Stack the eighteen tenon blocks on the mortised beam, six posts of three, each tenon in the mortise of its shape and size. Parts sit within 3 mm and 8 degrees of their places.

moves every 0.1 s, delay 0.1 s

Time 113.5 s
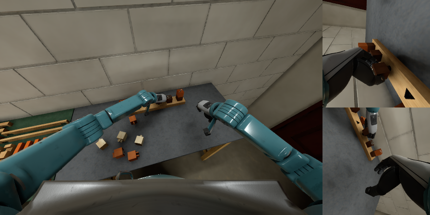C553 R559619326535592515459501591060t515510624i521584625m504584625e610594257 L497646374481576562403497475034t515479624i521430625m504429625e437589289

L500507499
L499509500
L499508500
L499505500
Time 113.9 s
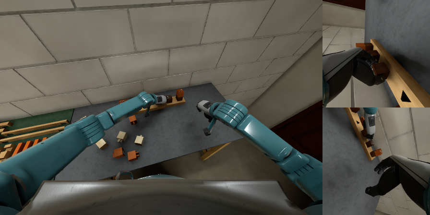C553 R559619326535592515459501591060t515510624i521584625m504584625e610594257 L498649374482576562403497475034t515478624i521430625m504429625e438589288

hold
L500501500500500500500
hold
Lt502480495i500512497m500507498
Lt501493499i500504499m500502499
L499500500t500501500i500499500m500499500
Lt500501500i500499500m500499500
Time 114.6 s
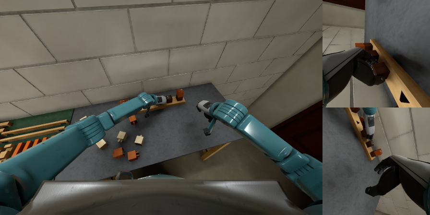C553 R559619326535592515459501591060t515510624i521584625m504584625e610594257 L498649374482576562403497475037t515480625i521428625m504428625e438590288

Lt500502500i500498500m500498500
L500499500t500502500i500498500m500498500
L500498500t500505500i500495500m500494500
L502491495t500506500i500493500m500493500
L502484488t500504500i500495500m500495500
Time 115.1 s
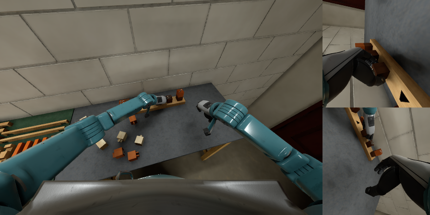C553 R559619326535592515459501591060t515510624i521584625m504584625e610594257 L498649374482576562403497475042t515482625i521425625m504425625e438590288

L497482475501503500500
L489483463500507500500
L480488453500515499500
L474493447500522499500t500502500i500498500m500498500
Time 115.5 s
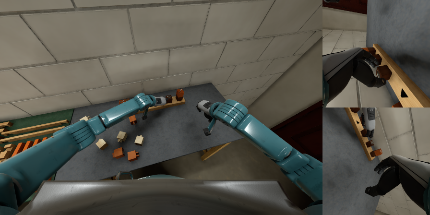C553 R559619326535592515458501591060t515510624i521584625m504584625e610594257 L496642364484576563402497479051t515486624i521421625m504420625e427592284

L470497444499527500500t500504500i500496500m500496500
L469499445499529500500i500496500
L471500451499528499500
L473501457499525499500
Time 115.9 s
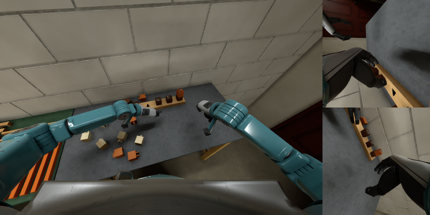C553 R559619326535592515458501591060t515510624i521584625m504584625e610594257 L486640342508576565401497515057t515489625i521417625m504417625e401583277

L474501460499524500500e473477488
L474502459499525500500e477495476
L474502457499528499500
L472503453499530499500
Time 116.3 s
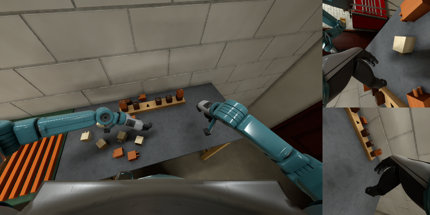C553 R559619326535592515458501591060t515510624i521584625m504584625e610594257 L474640321533576555416498554059t515490625i521416625m504416625e386573268

L470504450499532499500
L470506449499532500500
L471507450499531500500
L475509455499526500500
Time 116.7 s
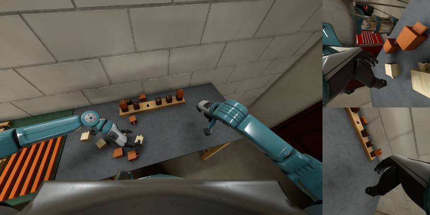C553 R559619326535592515458501591060t515510624i521584625m504584625e610594257 L463642298554577534448499585059t515490625i521416625m504416625e380571260

L480510461499519500500e494495492
L487509472499512500500
L493506483500506500500
L498504492
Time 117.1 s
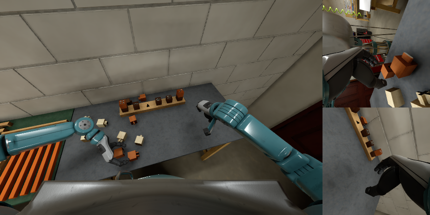C553 R559619326535592515459501591060t515510624i521584625m504584625e610594257 L456645284561577520469500595059t515490625i521416625m504416625e379570257

hold
L500500500
hold
hold
L504507502t501497500i500502500m500502500
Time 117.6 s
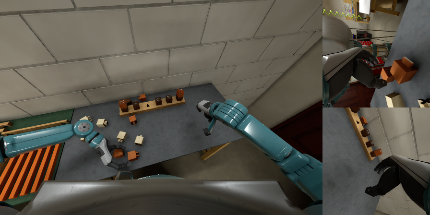C553 R559619326535592515459501591060t515510624i521584625m504584625e610594257 L456646282561577519471500596059t515490625i521416625m504416625e378570257

L509514503t501494500i500505500m500505500
L513518504499500500500i500505500m500505500
L513519504t500495500i500505500m500505500
L511516503t500496500i500505500m500505500
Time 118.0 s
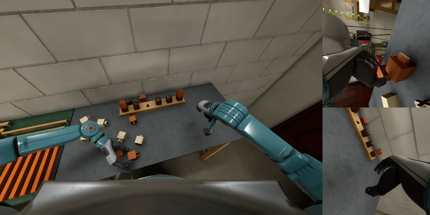C553 R559619326535592515459501591060t515510624i521584625m504584625e610594257 L460653284562577518471501596048t515485625i521421625m504421625e383576260

L508512502t500496500i500505500m500505500
L504507501t500496500i500505500m500505500
Lt500496500i500505500m500505500
Lt500496500i500505500m500505500
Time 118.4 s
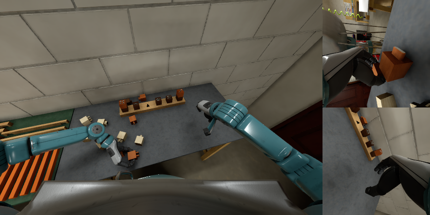C553 R559619326535592515459501591060t515510624i521584625m504584625e610594257 L462656284562577518471500596039t516481625i521427625m504427625e385578261

Lt499500500i500501500m500501500
L500496500t500490498i500505499m500503499
L500492500t501480495i500511497m500505498
L500487501t502473492i499516496m500508497
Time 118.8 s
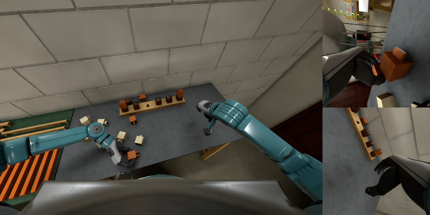C553 R559619326535592515459501591060t515510624i521584625m504584625e610594257 L462655284561577518471500596036t515479624i521429625m504428626e384578261

L500483500m500509497
L500483500t502474493i499517496m500511497
L500486500i500518495
hold
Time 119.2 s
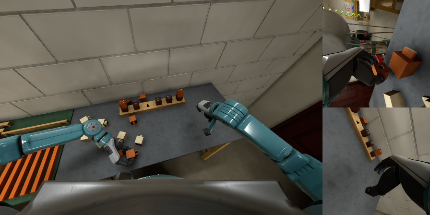C553 R559619326535592515459501591060t515510624i521584625m504584625e610594257 L462649284561577519471500596034t515478624i521429625m504429625e382575260

L500498500
hold
hold
L505493507500498501500e501495507
L510485516499494503500
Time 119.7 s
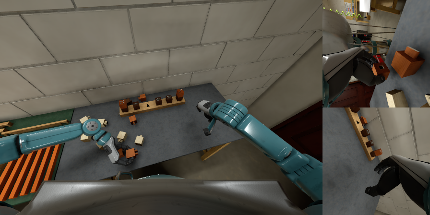C553 R559619326535592515459501591060t515510624i521584625m504584625e610594257 L462648284561577518471500596034t515478624i522429625m504429625e382574260

L516480526497485507500
L520479532495477511500
L522480534493471512500
L523482534491468512500
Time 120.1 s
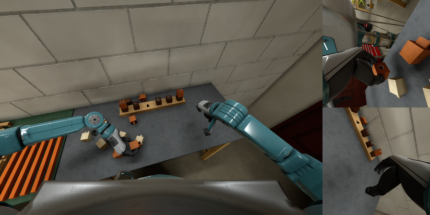C553 R559619326535592515459501591060t515510624i521584625m504584625e610594257 L469640296545585528448500585034t515478624i522429625m504429625e385571268

L522485533488467512500
L521487533487467511500
L520489533486467509500e520494526
L519490532485467507500e521493525
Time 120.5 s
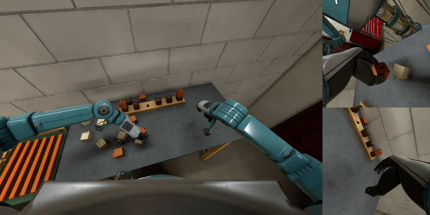C553 R559619326535592515459501591060t515510624i521584625m504584625e610594257 L476635309520594528418500557034t515478624i522429625m504429625e390570276

L518491532485467505500
L518491532484467503500
L517492532484467501500
L516493532484467500500
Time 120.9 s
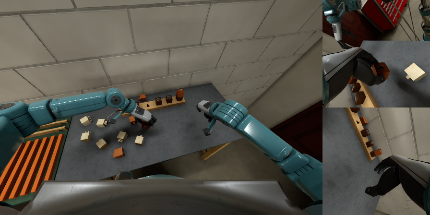C553 R559619326535592515459501591060t515510624i521584625m504584625e610594257 L483631322502599511401501512034t515478624i522429625m504429625e399568286

L515495531484467498500
L515495532485468496500
L514496532486468493500e515500509
L514496531486467492500
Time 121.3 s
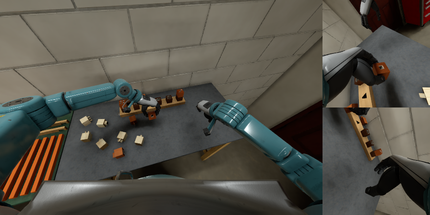C553 R559619326535592515459501591060t515510624i521584625m504584625e610594257 L491628336507599486409500460034t515478624i522429625m504429625e410568293

L513497530487467490500
L513498530488467489500
L514499530490467487500
L514500530492467486500
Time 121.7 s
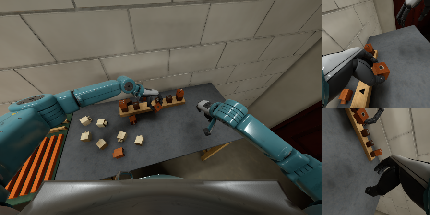C553 R559619326535592515458501591060t515510624i521584625m504584625e610594257 L496627347527593476433500425034t515478624i522429625m504429625e414570294

L514501529494468485500
L515502530495468485500
L516504530497467484500
L518505531499467483500
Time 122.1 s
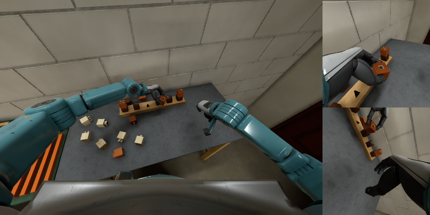C553 R559619326535592515459501591060t515510624i521584625m504584625e610594257 L503627361555582486475500403034t515478624i522430625m504429625e419575294

L519507533501470484500
L518511533502473487500
L514514525502482492500t503474492i499517495
L509514515502490496500
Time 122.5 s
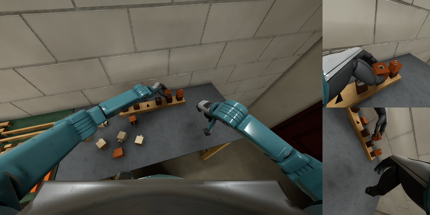C553 R559619326535592515459501591060t515510624i521584625m504584625e610594257 L512629376573567514518500402034t515478624i522430625m504429625e435587290

L504510508
L501507502
hold
L500501500
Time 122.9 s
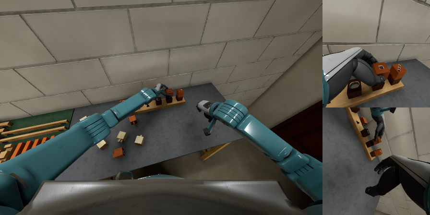C553 R559619326535592515459501591060t515510624i521584625m504584625e610594257 L514633380574564521527501404034t516478624i521429625m504429625e443589289

hold
hold
hold
L501502501499500501500
L501504501
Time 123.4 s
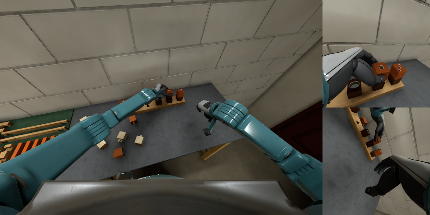C553 R559619326535592515459501591060t515510624i521584625m504584625e610594257 L514634380573564521527501404034t516478624i521429625m504429625e443589289

L501505501499500501500
L500506500
L500506500
L499508500
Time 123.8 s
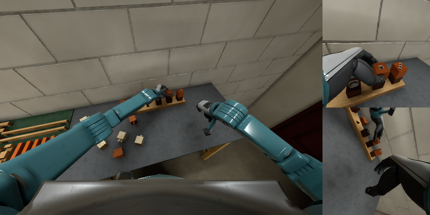C553 R559619326535592515459501591060t515510624i521584625m504584625e610594257 L514636381573566520527500404034t516478624i521429625m504429625e445588289

L500508500
L500508500
hold
hold
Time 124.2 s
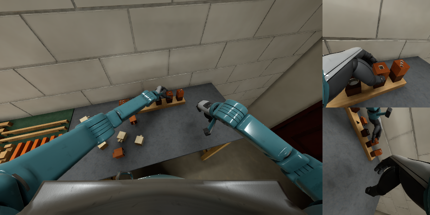C553 R559619326535592515459501591060t515510624i521584625m504584625e610594257 L514639381573565520527500404034t516478624i521430625m504429625e447588289

Lt501480495i499513497m501507497
Lt500493499i500504499m500503499
Lt500501500i500499500m500499500
L500500500t500501500i500499500
Lt500501500i500498500m500498500
L499499500t500502500i500498500m500498500
L494493498t500505500i500494500m500494500
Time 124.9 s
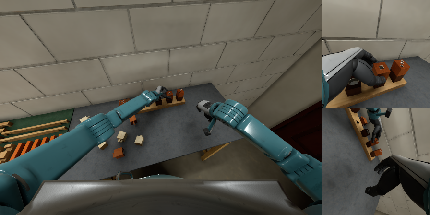C553 R559619326535592515459501591060t515510624i521584625m504584625e610594257 L514639380573566520527500404039t516481624i521427625m504427625e447588289

L489486496t499506500i500493500m500493500
L489478488t499504500i500495500e468506494
L493472478e465508490
L504475463e473515483
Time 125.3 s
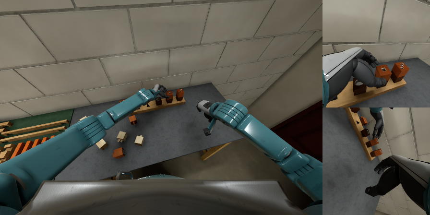C553 R559619325535592515458501591060t515510624i521584625m504584625e610594257 L510632377572566521527500404051t515486624i521421625m504420625e439590288

L515483452t500502500i500498500m500498500e484520477
L522493448t500504500i500495500m500496500e495523474
L525501449e504522473
L525508454e508520475
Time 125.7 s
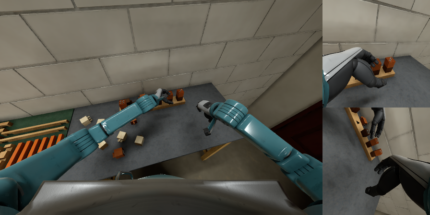C553 R559619326535592515458501591060t515510624i521584625m504584625e610594257 L518626355572566521527500404058t515489624i522417625m504417625e432600276

L522512461e509517477
L515513472e507513482
L509511482e505508488
L504507492
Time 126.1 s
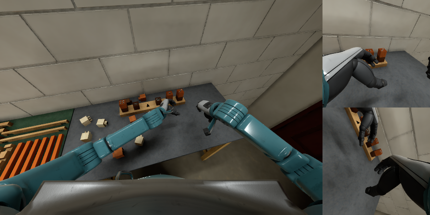C553 R559619326535592515459501591060t515510624i521584625m504584625e610594257 L524631342573566521527500404059t515490624i522416625m504416625e435606268

hold
hold
L500500500
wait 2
R508498504499499502500 L490498505500503501500
R519496508497497506500 L479495510499507504500
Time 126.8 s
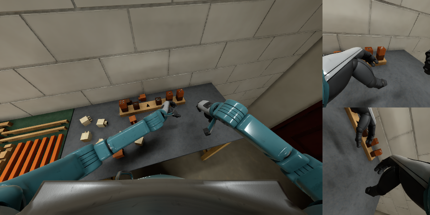C553 R559619326535592515458501591060t515510624i521584625m504584625e610594257 L525632342573566520527500404059t515490624i522416625m504416625e436606268

R531493514494494511500 L466492518499515510500
R540491518492492516500 L457490522498523515500
R544489520490491519500 L451489525499528519500
R542489520491491518500 L449488526501530520500
